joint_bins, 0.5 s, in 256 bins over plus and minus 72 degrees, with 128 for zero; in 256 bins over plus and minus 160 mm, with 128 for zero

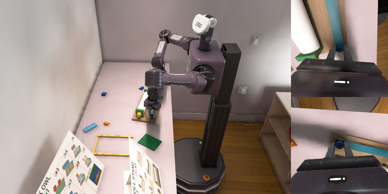R joints 85 50 -109 129 -74 -16 159, 319 -171 55, 0 0 -100, -14 99 0, 29. L joints 105 20 -128 117 -55 -1 -113, 366 80 55, 0 0 -100, -91 41 0, 25. Torso joints 700. Base. Camera 338 1364 1177, 5 -80 -60, -100 -5 -1

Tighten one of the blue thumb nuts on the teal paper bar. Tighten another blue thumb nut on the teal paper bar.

133 127 123 129 131 129 61 35 128 128 128 128 128 128 128 34 127 128 128 128
